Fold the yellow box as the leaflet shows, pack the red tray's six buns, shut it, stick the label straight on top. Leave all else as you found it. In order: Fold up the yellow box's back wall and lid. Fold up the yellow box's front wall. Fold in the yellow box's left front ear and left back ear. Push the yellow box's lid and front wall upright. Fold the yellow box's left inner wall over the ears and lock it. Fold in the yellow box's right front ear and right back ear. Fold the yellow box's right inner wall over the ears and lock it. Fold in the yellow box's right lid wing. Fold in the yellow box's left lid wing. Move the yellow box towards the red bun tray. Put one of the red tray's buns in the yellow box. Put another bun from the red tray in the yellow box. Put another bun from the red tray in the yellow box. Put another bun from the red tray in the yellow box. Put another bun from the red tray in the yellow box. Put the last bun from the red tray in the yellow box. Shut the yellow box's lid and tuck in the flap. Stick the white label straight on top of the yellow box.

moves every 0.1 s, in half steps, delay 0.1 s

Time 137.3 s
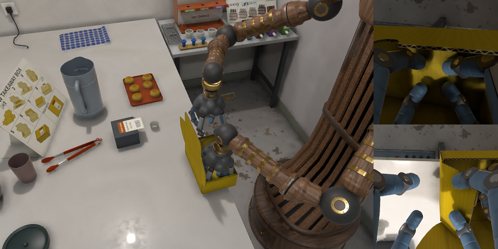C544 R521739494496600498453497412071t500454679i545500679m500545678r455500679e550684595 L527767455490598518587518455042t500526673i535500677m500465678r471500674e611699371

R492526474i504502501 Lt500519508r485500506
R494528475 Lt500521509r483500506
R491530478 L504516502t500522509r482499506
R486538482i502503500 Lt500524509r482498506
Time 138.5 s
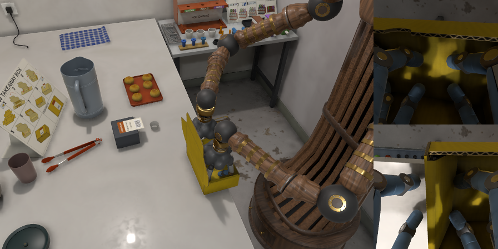C544 R516765486496600498454496411068t500457679i546502679m500544678r457500678e552691587 L527766456490598516589516456055t500536678i538500679m500462679r460501679e609699372

R498502504t500504499i493499498m500494499r506500498 Lr488496504
R498498504498500499500t500503500i492500498m500494499r505500499
R498498504498500499500t500504499i491500497m500492498r505500498 L504528500504502500500t500523506r492498503
R497498505496500498500t500505499i490500497m500491498r506500499 Lt500521506r494500502
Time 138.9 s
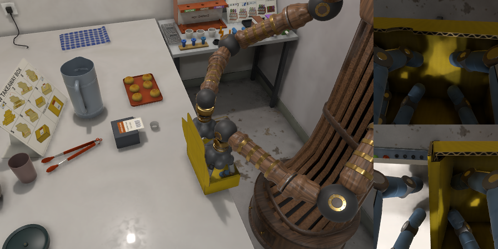C544 R516766487496600496455495411059t500462677i542500678m500540677r464500676e553692588 L527765456490598515589515456060t500541678i538500679m500462679r456497681e609698373

R497498505494500499500t500505498i488500496m500489497r506500498 Lt500519506r495501502
R497496507492500498500t500505498i487500496m500489496r506500498 Lt500504502i497500499m500503499r506503498
R498494508493500497500t500505499i486501496m500488496r506500498 Lt500496499i492500497m500508497r513504496
R497492507493500497500t500504499i486501495m500488495r506500498 Lt500495498r513505495
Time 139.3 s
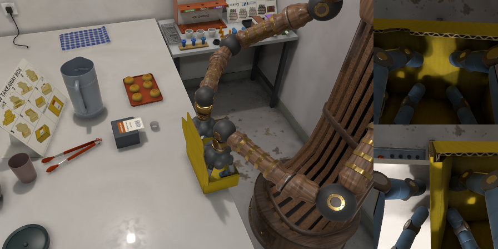C544 R516766488497600491455491411048t500468675i538500677m500535676r471500674e555694591 L527766456492598515589515456056t500539678i537500679m500463679r459495680e608698373

R497492505492500498500t500504499i488500495m500489496r507500498
R500492504492500498500t500505499i488500496m500490497r509501497 Lt500504503i499500500m500501500r502504500
R502492505492500498500t500506499i489499496m500490497r511501496 Lr498502501
Rt500507498i488499495m500489496r513501495 Li502500501m500498501r497502502
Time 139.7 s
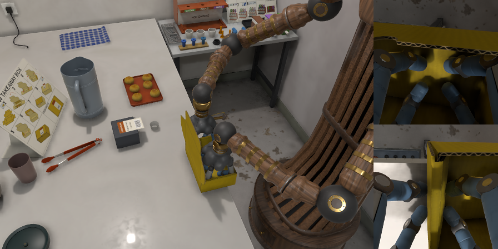C544 R515765489499599485454487412037t500471675i530501675m500528675r472499675e557695594 L527767456491598516588515456041t500529673i531500676m500469676r471498675e609699373

R502496501498500499500t500508497i485499493m500487494r515502493 Lt500508505i503500501m500497501r495502503
Rt500509496i484499493m500486493r517502492 Li504500501m500496501r494502503
Ri484500493m500485493r517502492 Lt500509505r493502503
Rt500509496i485501493m501486493r518501491 Li503500501m500497501
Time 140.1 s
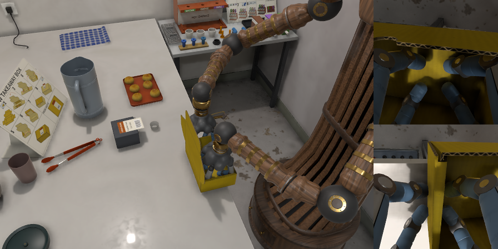C544 R515765489500599484454486412031t500474675i527499675m499525674r473499675e558695595 L527767456491598517588516456043t500529673i534500677m500466677r471498675e609699372

Rt500509496i486502493m502486493r519501490
Rt500511495i486502493m502486493r522501489 Lt500510505i502500501m500498501r493502503
R504500497t500511495i485502493m502485493r523500488
R504506497500498500500t500512495i486502493m502485493r523500488 Lr492501503
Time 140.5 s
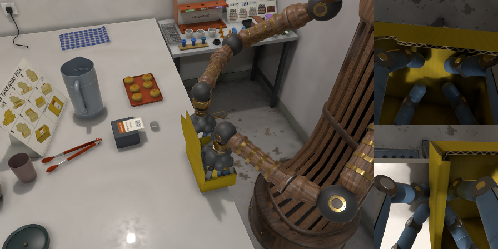C544 R515765489500599484454486413023t500478674i521499673m498520673r477499675e558695595 L527767455491598516588516456047t500530673i536500678m500464678r470499675e609699372

R504512495508498502500t500511494i486501493m501485492r523501487 Lr493501503
R505518494518500504500t500512494m501485491r523502486 Lt500508505i499500500m500501500r494501503
R504524491523500507500i485500492m501484490 Lr495501502
R505532489527500508500t500512493i482500489m501482489e465486448
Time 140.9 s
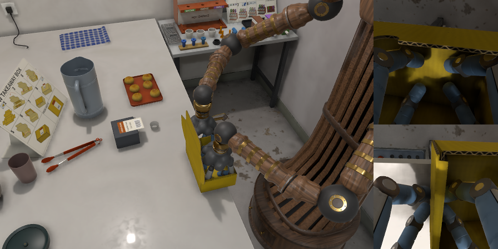C544 R515766489497600493454492412019t500480674i519500672m499518672r480498674e556694592 L527767455491598516588516456047t500530674i536500678m500464678r469499676e609699372

R506534492522500506500r522503487
Rt500512494i484499491m500484491r522502488 Li501500500m500499500r494501503
R506526496503498499500t500512494i483499490m499483490r522502487
Rt500513494m499482490r523501487 Lt500509505
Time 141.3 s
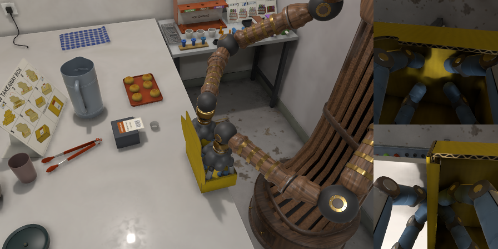C544 R515767489493600504454501411012t500482672i514501670m501514670r482498672e550691585 L527767455491598516588515456047t500530674i536500678m500464678r469500676e609699372

R506526496t500513493i482499489m499481489r524502486 Li501500500m500499500
hold
Rt500514492i481499488m499481488r524502485
hold
R506524496498500499500
R506516496496500498500t500509495i488499492m499488492r518502490 Lr493500502
R506500496496500498500t500506498i493499496m499492496r513502494
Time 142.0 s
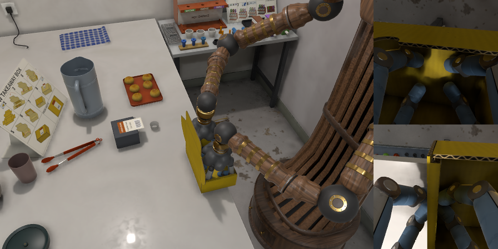C544 R515767489493600504454500411012t500482672i514501670m501513670r482498672e551691585 L527767455491598516588515456048t500530674i537500678m500463678r469500676e609699372

R506494496496500498500t500503499i496499498m500496498r507501497
R506496496t500501500i499500500m500499500r501500500 Lr494500503
Rt500500499i500500499m500500499r500500499 Lt500507504i499500499m500501499r496500502
Rt500499499i501500499m500501499r500500499 Li498500499m500502499r497500502
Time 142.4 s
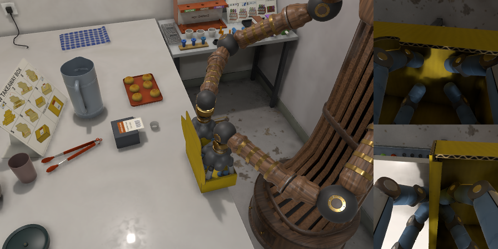C544 R515767489494600502454499411014t500481674i515501672m501514672r481498673e551691587 L527767455491598516588515456048t500531674i537500678m500463678r468500676e609699372

Rt500499499i502500499m500502499r499500499
Rt500499499i503500500m500503500r499501499 Lt500506504i498500500m500502500
Rt500488502i514500504m500515504r488502502 Lr498500502
Rt500477504i522499506m500522506r477503504
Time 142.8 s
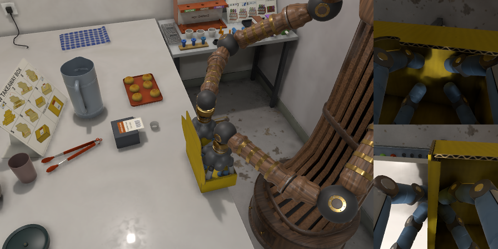C544 R515766489494600501454498411019t500478673i517501671m501516671r479497673e551691587 L527767455491598516588515456047t500531674i535500678m500464678r468500676e609699372

Rt500473505i522499506m499522506r473504505 Lt500507504i501500500r497501502
Rt500486503i516499504m499516504r483502504 Lt500508504m500499500r496501502
Rt500498501r495501502 Lm500498500
Rm500505502r502500501 Lt500509504i502500500r495501502
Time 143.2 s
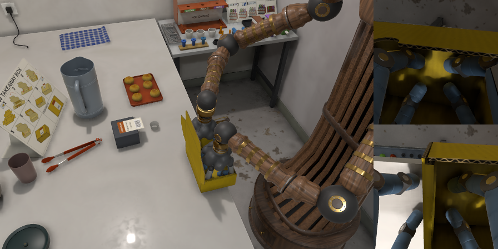C544 R515766489494600501454498411066t500453678i539501677m500539677r455500678e551691587 L527767455491598516588516456045t500529674i535500678m500465678r468499676e609699372

Ri503500501 Lm500498501
Li501500501
Rt500500501i503499502
Ri504499502 Lt500507504i498500500m500502499r497501502
hold
Lt500508504i499500499m500501499r496501502
Ri505499502
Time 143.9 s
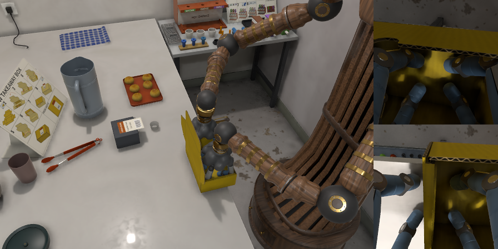C544 R515766489494600501454498411068t500456679i542500678m500543679r456500679e551691587 L527767455491598516588516456046t500529674i536500678m500464678r468499676e609699372

R504482502 Lt500509505i501500501m500499501r495501503
R506450505498502499500 Li501500501
R506428510496504498500i500500499e492476516 Lt500508504m500501500r496501502
R506422510496506498500i498501499e490474517 Lm500500499
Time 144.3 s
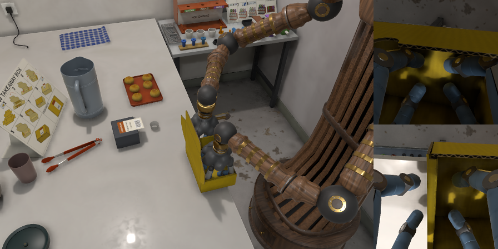C544 R516759489494600500453498412068t500456679i546499680m500543679r456500679e551690588 L527767455491598516588516456047t500530674i537500679m500463678r468499676e609699372

R501434521502504501500e489474515
R493456543512502503500e486470511 Lt500509505m500499501r495501503
R491482542514502502500 Li501500500m500499501
R494510522 Li500500499
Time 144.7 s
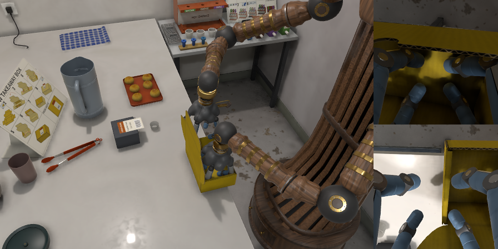C544 R515747496493600504451500413068t500456679i545500679m500543679r456500679e549684593 L527767455491598516588516456047t500529674i537500679m500463678r468499676e609699372

R500528504
R503530499502500501500
R499530502 L502508505496502500500i501500501
R498528504i504500503 L498492513486506498500t500510505i502500501m500498500r494502503
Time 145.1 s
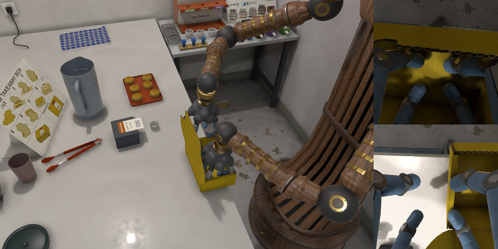C544 R515749497493600505451501413067t500456679i540500676m499543678r456500679e549684593 L527767456490598516588516456047t500529674i536500678m500463678r468498676e609699373

R497510505i506501504 L497490516477506493500t500511504i503500501m500497500r493501502
R499482506i508502505m502502501 L498502514472502493500i503500501r495500501
R499468522497504501500t500502499i506501503m501500500r501500500 L500514509478500496500i503500500r497500500
R499468548483510499500t500506498i496500499m500494498r506500498e534500565 L503522504489500499500
